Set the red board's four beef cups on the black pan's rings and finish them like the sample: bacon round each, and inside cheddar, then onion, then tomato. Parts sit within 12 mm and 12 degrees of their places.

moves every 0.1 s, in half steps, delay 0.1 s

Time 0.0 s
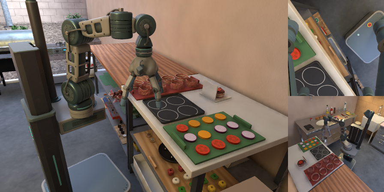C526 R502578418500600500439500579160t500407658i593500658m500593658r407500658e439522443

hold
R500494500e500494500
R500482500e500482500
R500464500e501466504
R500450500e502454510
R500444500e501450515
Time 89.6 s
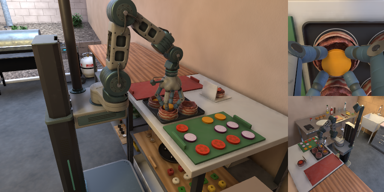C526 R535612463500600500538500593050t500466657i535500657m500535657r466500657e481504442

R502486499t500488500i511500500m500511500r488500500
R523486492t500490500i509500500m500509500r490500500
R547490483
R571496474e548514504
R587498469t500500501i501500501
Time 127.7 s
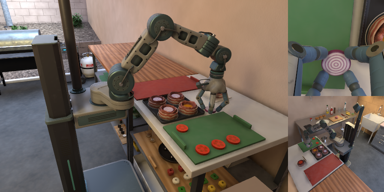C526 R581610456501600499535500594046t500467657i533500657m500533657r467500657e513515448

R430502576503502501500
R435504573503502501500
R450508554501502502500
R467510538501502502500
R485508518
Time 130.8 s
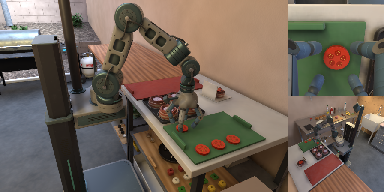C526 R547616429500600500537500593072t500454657i546500657m500546657r454500657e489508433

R498530501t500502500i495500499m500495499r504500500e513512495
R500528500t500503500i497500500m500497500r503500500
R499516498t500502500i496500500m500496500r503500500
R500508500t500499500i501500500m500501500r499500500
Rt500502500i495500499m500495499r505500499
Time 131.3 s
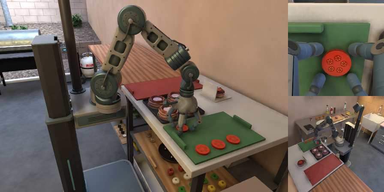C526 R547621429500600500537500593065t500457657i542500657m500541657r458500657e492510432

R500502500t500500501i501500501m500501501r499500501
Rm500502501
Rt500505501i496500501m500496501r504500501
Rt500512500i489500500m500489500r512500500
R500504500500500500500t500510500i492500500m500492500r509500500
Rt500505498i494500498m500493498r506500498
Rt500503498i493500497m500493497r506500497
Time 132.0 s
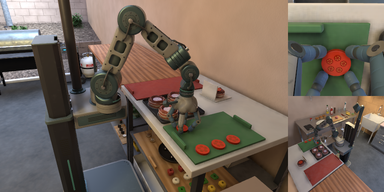C526 R547621429500600500537500593050t500466658i535500658m500535658r466500658e492510433

hold
Rm500494498
Ri494500499
Rr505500499
R500500500t500503499i493500498m500493498r506500498
R500486500t500504499i492500498m500492498r507500498
R497470503r508500498
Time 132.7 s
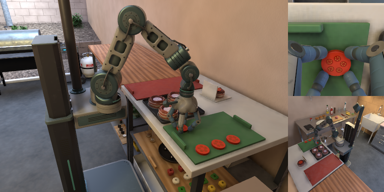C526 R547621429500600500537500593048t500466657i533500657m500533657r467500657e491509433

R491452522
R483444547r507500498
R473458573
R465478591
R464492600
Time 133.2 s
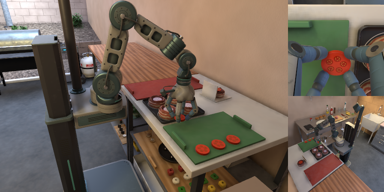C526 R542610440501600500537500593047t500467657i532500657m500533657r468500657e481505437

R463498603
R462502601
R462502601
R462500601
R462500601
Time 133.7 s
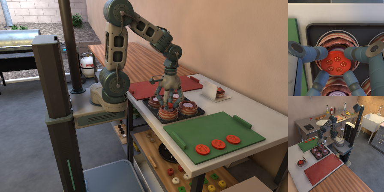C526 R532610467501600499538500593046t500467657i532500657m500532657r468500657e478504442

R463502598
R466504589
R474508569
R483510547
R491508522
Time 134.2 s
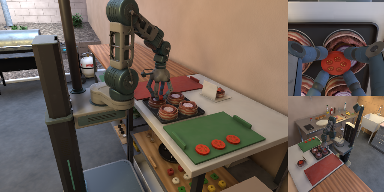C526 R523611489500600499537501593046t500467657i532500657m500532657r468500657e483504448

R498502507
hold
hold
R502502499t500502499i495500498m500495498r504500498
Rt500501500i498500500m500498500r501500500
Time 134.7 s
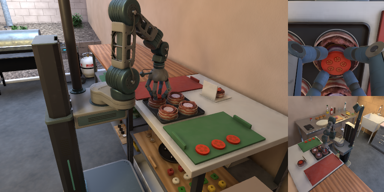C526 R523612491500600500537500593046t500467656i532500657m500532657r469500657e484504448

R500502500t500499500i501500500m500501500r499500500
Rt500497500i503500500m500503500r497500500
R500494500t500495500i505500500m500505500r495500500
R502486495t500489500i512500500m500512500r488500500
R509486473t500491501r489500501
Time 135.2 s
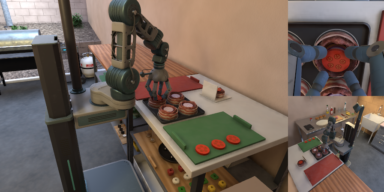C526 R523611491500600500537500593054t500463657i536500657m500536657r465500657e483504447

R519490446500502500500
R528496420t500497500
R535498402500502500500
R538500395500504500500t500499500
R540500394
